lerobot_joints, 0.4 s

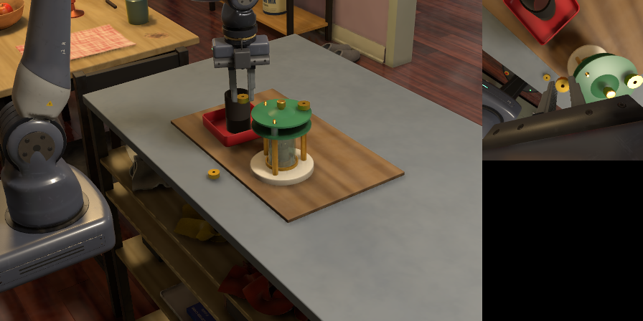R joints 8 25 85 0 71 -70, 487 -63 172, -1 -1 -100, 89 -46 0, 23. Torso joints 528. Base. Camera -214 -1224 842, 44 73 -52, 85 -53 -4
{"j1.pos": 8.2, "j2.pos": 24.8, "j3.pos": 84.8, "j4.pos": -0.4, "j5.pos": 70.8, "j6.pos": -70.4, "grip.pos": 21, "t1.pos": 528.0, "forward.pos": 0.0, "left.pos": 0.0, "turn_left.pos": 0.0}

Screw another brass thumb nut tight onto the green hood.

{"j1.pos": 9.9, "j2.pos": 29.5, "j3.pos": 75.2, "j4.pos": -0.5, "j5.pos": 75.6, "j6.pos": -89.4, "grip.pos": 0, "t1.pos": 528.0, "forward.pos": -0.1, "left.pos": 0.0, "turn_left.pos": 0.0}
